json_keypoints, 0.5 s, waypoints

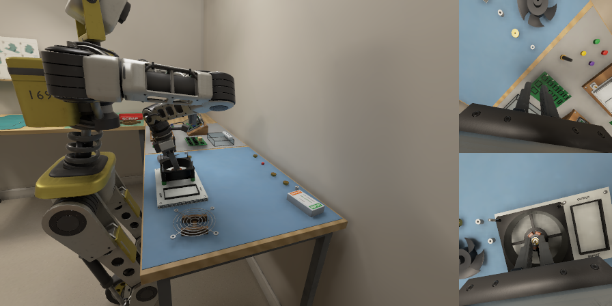R 247 28 60, 30 0 -95, 2 -100 1, 14. L 368 350 153, 0 0 -100, -52 86 0, 19. Base. Camera 190 -723 399, 32 88 -36, 94 -33 5
{"right": {"points": [211.6, 27.6, 174.1, 247.1, 44.7, 59.5, 247.9, 11.0, 59.7]}, "left": {"points": [367.5, 350.1, 272.7, 357.8, 366.8, 152.6, 378.0, 333.4, 152.7]}, "base": [0.0, 0.0, 0.000]}

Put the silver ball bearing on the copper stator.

{"right": {"points": [213.2, 27.9, 162.1, 248.7, 38.0, 47.5, 249.2, 18.0, 47.6]}, "left": {"points": [368.0, 350.1, 272.5, 358.2, 366.7, 152.5, 378.3, 333.3, 152.6]}}
